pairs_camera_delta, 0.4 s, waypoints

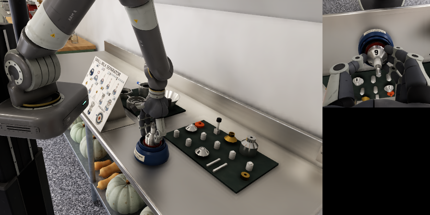R -33 108 946, -9 88 47, -44 -45 77, 53, tips 0 -37 176, 30 29 177, 0 40 179, -30 30 177. Base. Camera 620, 6 -90 -44

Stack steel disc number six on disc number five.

position x=+1 y=-1 z=-1 rotation rx=+0.0 ry=+0.1 rz=-0.1 grip=-14 thumb thumb_x=+0 thumb_y=+0 thumb_z=+0 index index_x=+0 index_y=+0 index_z=+0 middle middle_x=+0 middle_y=-1 middle_z=+0 | base forward=+0 left=+0 turn_left=+0.0
